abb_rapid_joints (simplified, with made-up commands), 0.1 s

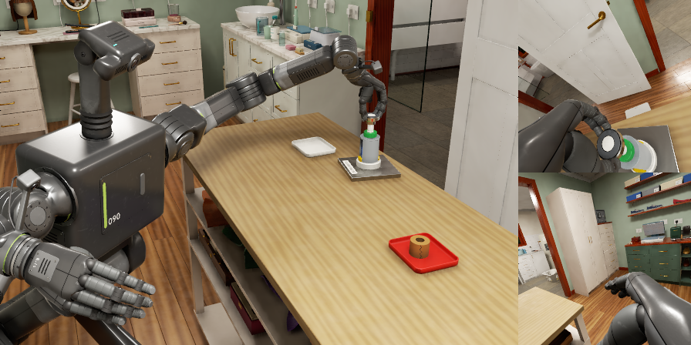R joints 18 52 43 142 -105 83 -111, 390 -303 227, 50 65 -58, 87 -42 28, 96, tips 15 -12 123, 21 106 124, 4 106 125, -13 107 122, -28 104 102. L joints -19 95 51 75 59 -90 48, 404 718 176, 0 0 -100, -40 -92 0, 39, tips 16 -18 125, 24 -73 125, 6 -72 125, -10 -43 56, -22 -42 51. Torso joints 195. Base. Camera 888 -785 699, -46 79 -41, 87 49 -2
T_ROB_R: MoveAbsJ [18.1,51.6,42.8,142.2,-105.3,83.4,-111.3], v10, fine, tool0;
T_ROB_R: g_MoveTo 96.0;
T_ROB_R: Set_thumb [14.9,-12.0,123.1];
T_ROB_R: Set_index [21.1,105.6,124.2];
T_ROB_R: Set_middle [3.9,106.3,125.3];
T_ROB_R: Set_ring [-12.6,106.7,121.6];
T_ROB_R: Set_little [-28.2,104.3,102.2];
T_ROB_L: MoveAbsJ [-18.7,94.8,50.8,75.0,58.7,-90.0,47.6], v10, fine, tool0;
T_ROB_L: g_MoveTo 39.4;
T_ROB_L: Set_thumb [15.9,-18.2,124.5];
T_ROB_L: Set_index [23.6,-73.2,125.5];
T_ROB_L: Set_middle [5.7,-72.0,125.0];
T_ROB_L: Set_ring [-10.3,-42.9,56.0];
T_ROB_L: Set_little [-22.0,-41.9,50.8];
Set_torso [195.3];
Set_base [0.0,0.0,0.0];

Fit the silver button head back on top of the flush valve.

T_ROB_L: MoveAbsJ [-18.9,94.2,50.5,75.5,58.5,-89.6,47.9], v40, fine, tool0;
T_ROB_L: g_MoveTo 24.3;
T_ROB_L: Set_thumb [20.0,-60.9,108.4];
T_ROB_L: Set_index [21.0,-49.7,118.5];
T_ROB_L: Set_middle [5.5,-51.1,117.0];
T_ROB_L: Set_ring [-10.6,-42.4,55.8];
T_ROB_L: Set_little [-21.4,-41.1,51.5];
